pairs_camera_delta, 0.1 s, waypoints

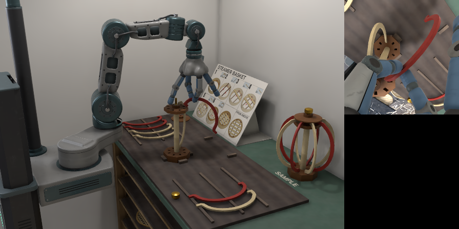R 83 -66 1605, 1 94 34, 42 31 -85, 1, tips 0 -11 157, 105 0 153, 0 9 158, -98 0 156. Base. Camera 753, -2 -94 -35

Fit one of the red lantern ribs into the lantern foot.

position x=+3 y=+5 z=+4 rotation rx=+0.1 ry=+0.0 rz=-0.1 grip=-1 thumb thumb_x=+0 thumb_y=+6 thumb_z=-3 index index_x=-1 index_y=+0 index_z=+0 middle middle_x=+0 middle_y=-10 middle_z=-5 ring ring_x=-1 ring_y=+0 ring_z=+0 | base forward=+0 left=+0 turn_left=+0.0
